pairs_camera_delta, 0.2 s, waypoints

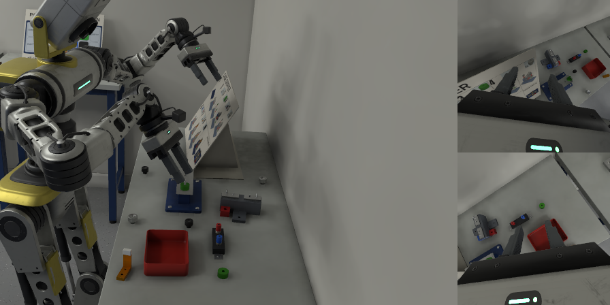R -111 51 1250, 48 85 21, -29 38 -88, 44. L -59 -242 1684, 54 84 -11, -60 29 -75, 62. Base. Camera 821, 8 -90 -42

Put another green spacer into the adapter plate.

R: position x=+15 y=+30 z=+3 rotation rx=-1.4 ry=+8.5 rz=+2.9 | L: position x=+0 y=+0 z=+0 | base forward=+0 left=+0 turn_left=+0.0
